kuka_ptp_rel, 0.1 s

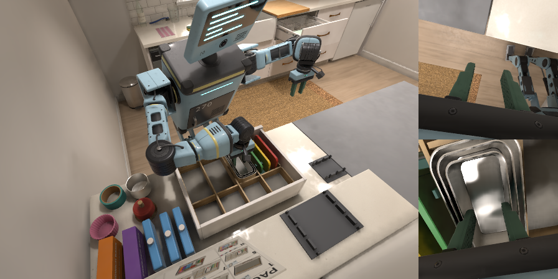R joints 110 24 -89 112 -94 90 96, 414 -56 67, 0 0 -100, -14 -99 0, 40. L joints 131 91 -83 136 107 -107 39, 300 390 196, 0 0 -100, -14 -99 0, 41. Torso joints 424. Base. Camera 825 -419 802, -60 32 -73, 52 85 -6

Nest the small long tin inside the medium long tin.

R: GRIP(30.4)
